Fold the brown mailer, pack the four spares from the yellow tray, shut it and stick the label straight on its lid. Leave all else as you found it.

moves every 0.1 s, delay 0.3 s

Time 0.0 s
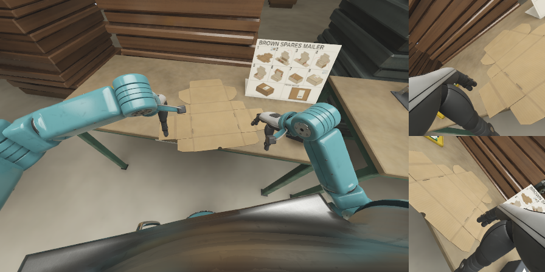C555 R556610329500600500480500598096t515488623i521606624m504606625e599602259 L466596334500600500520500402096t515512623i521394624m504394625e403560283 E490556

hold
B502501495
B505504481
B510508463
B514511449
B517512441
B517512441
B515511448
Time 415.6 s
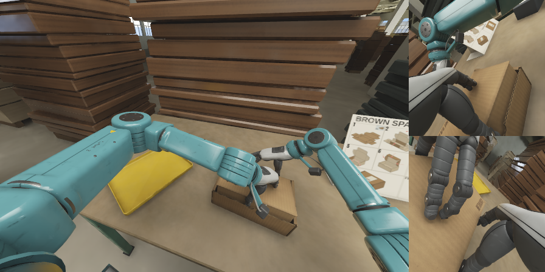C536 R560612345490599504409490541096t515488623i521597626m504607625e589576267 L548603315509599504415510449096t517511622i521394624m504393625e454553328 E524537

Ri502501500
hold
Lm501501500
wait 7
Ri503501499
Lm500500501
Ri503500500
Ri503501500
Ri502500500
hold
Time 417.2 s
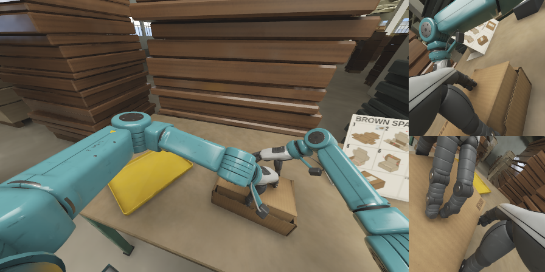C536 R560612345490599504409490541096t515488623i521598626m504607625e589576266 L548603315510599505415511448096t517511622i521395624m504393626e454553328 E524537

Ri502499500
Lm500500499
Ri502499501
Ri502498501 Li500498499
hold
Ri502497501 Lt494496500
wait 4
Ri502498500
Ri502499500
hold
Ri502500500 Li500497498
Li500497498
L501500501499500501500
L501499497498501503500i500496498
L500498493497501505500i501496498
L498499490496501506500i501496498m500501501
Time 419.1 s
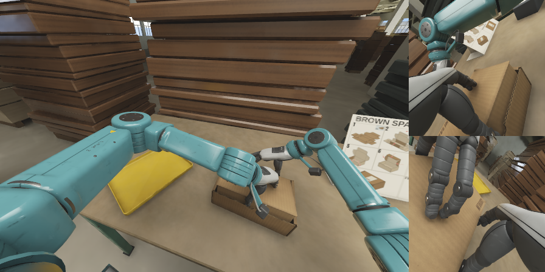C536 R560612345490599504409489541096t515488623i521596626m504607625e589576266 L548603315509599504415510448096t516511622i521394624m504393625e454553328 E524537

L497501490496501507500i502496498
Ri501499500 L497504490496501508500m501504502
Ri500501500 L497506490496501507500t500500501i501496498
Ri499507499 L497507491496501506500t503503502i501496498m502507502
Ri498508498 L497506493496500505500t504505501i500499500
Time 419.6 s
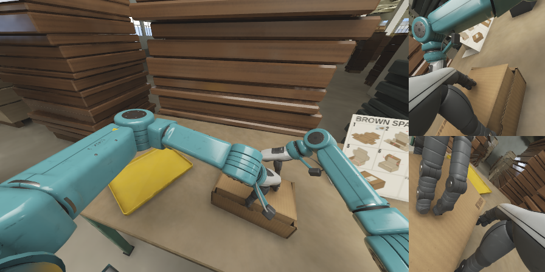C536 R560612344491599504409490540096t515488623i523596626m504607625e589576266 L547602311500600499414500449096t511507622i521393624m503389625e458551328 E524537

Ri499508498 L498504495i500501500m501506501
L499503498499500502500m501506501
Li499501500m501506500
hold
hold
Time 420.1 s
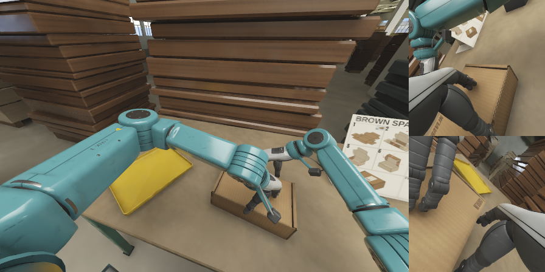C536 R560612344491600504409490540096t515488623i521604625m504607625e589576266 L546604308495600496414493449096t515512623i522394624m504393625e460551328 E524537

Lm500504501
R503495502501502500500t500504501i500496501m500495500 L498495500498501501500t500496501i500510501m499507500
R511483506504506501500t500510501i500490501m500489500 L493478502499504501500t500490502i500515502m499512501e490483503
R517471507507510502500t500513501i500488501m500487500 L487467507500508499500t500489501i500516501m499512500
R519466501509513503500t500514500i500488500m500487500 L479475511501513498500t500487500i500513500m500512500
R518467496509515503500t500512500i500489500m500488500 L472489514502516498500t500490500i500512500m500512500
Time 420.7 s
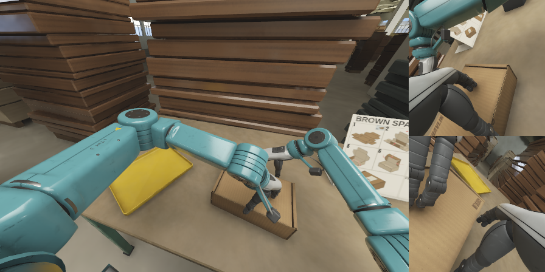C536 R562609345490599506410488543095t515492624i521601625m504602625e590576266 L544601308494600495413492451091t515508624i521403625m504401625e458548328 E524537

R519471491509515503500t500513500i500488500m500488500 L470496516502517498500t500489500i500512500m500512500
R522476487509515503500t500514500i500488500m500488500 L470497516502518498500t500488500i500512500m500512500
R525483482510515503500t500513500i500488500m500488500 L471497516502518498500t500489500i500511500m500512500
R527490478510516503500t500510500i500488500m500488500 L471498516503518498500t500490500i500505500m500511500
R529497474509515503500t500509500i500488500m500488500e519519455 L470498516503518498500t500490500i500504500m500505500
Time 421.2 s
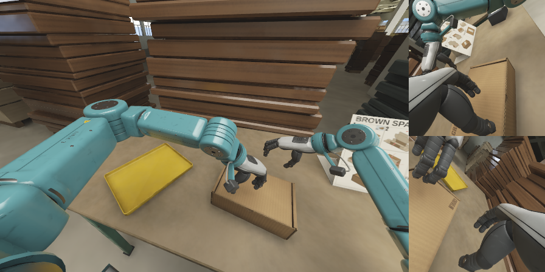C536 R572593344489596526425475562055t515512624i521582626m504582625e601581255 L530593316497600500403497477055t515491625i521423625m504419625e437545328 E524537

R530500472509515503500t500509500i500494500m500495500 L470498516502518497500t500499500m500501500
R531501471510515503500t500502500i500495500m500495500 L470497517502517497500t501492499i500508499m500503499
R530501471510515503500t500503500m500497500 L470497517503517498500t500498500i500501500m500502500
R530501471509515503500i500497500m500499500 L470498516503518498500t500493499i500503499m500502499e477499489
R531501471509515503500t500509498i500494498m500498499 L475498513502516498500t500499500i500497500m500500501
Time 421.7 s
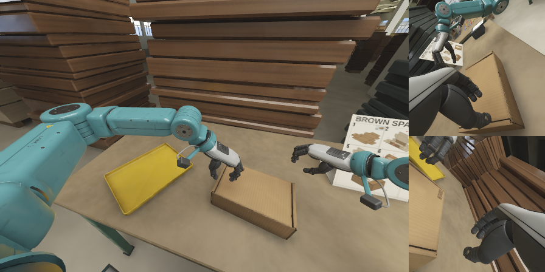C536 R588590331494589545447459574028t515526624i521568626m504569625e611591231 L515592324503600505401503510035t515480625i521431625m504429625e418546323 E524537

R531502471509515503500t500502500i500499500m500499500 L487499508501509499500
R530502471509515503500t500505499i500497499m500498500
R530502471510515503500t500497501i500503501m500500501e486514460
R530502471510515502500e481515463 Lm500500499
R530502472509516502500
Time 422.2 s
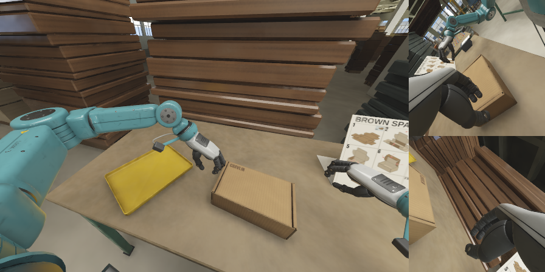C536 R605590316504580560472443577020t515530624i521564625m504566625e611598206 L505591330507599507405505530030t515476624i521431625m504430626e410547319 E524537

R530501472509516503500t500499500
R530502472509515503500
R530502472509515503500
R530502472509516503500
R530502472510516503500
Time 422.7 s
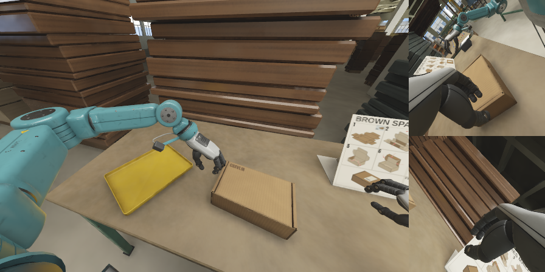C536 R622590302518569570496429570023t515528624i521566626m504566626e599604188 L505591330507600507405505530030t515476624i521431625m504430625e410547319 E524537

R530502472510516503500
R530502472509516502500
R530502472509516502500
R525501477508513502500
R514501488504507502500
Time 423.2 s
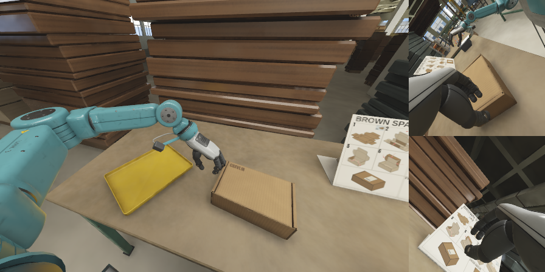C536 R639590287536557574519418554023t515528624i521566626m504566626e585609181 L505591330507600507405505530030t515476624i521431625m504430625e410547319 E524537

R504500497
hold
hold
hold
hold
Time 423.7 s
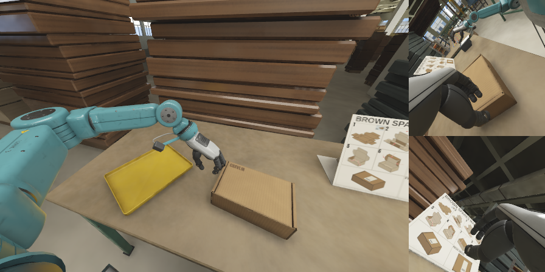C536 R646590281543553573527415546023t515528624i521566626m504566626e580611181 L505591329507600507405505530030t515476624i521431625m504430625e410547319 E524537

hold
R500499501
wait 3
B498499500
B492493499
B482485498
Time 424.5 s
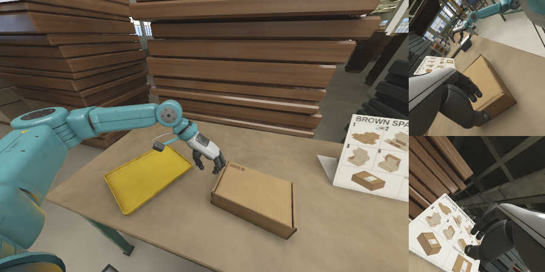C536 R646590281543553573527415546023t515528624i521566626m504566626e580612181 L505591329507600507405505530030t515476624i521431625m504430625e410547319 E524537

R501500497501500500500 B472477497
R501500497 B464470496
B458465496
L500500499 B455462496
B454462496
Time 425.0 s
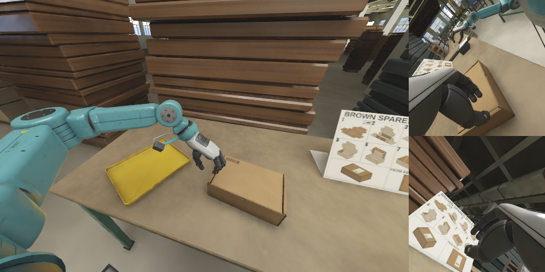C536 R646590281543553573527415546023t515528624i521566626m504566626e580612181 L505591329507600507405505530031t515476624i521431625m504430625e410547319 E524537

B456464496
B461468496
B468474496
B477481497
B487489499
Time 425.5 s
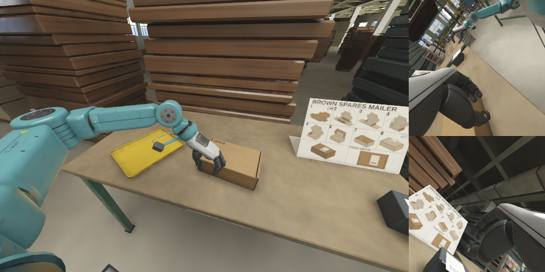C536 R646590281543553573527415545023t515528624i521566626m504566626e580612181 L505591330507600507405505530031t515476624i521431625m504430625e410547320 E524537

hold
hold
hold
hold
hold
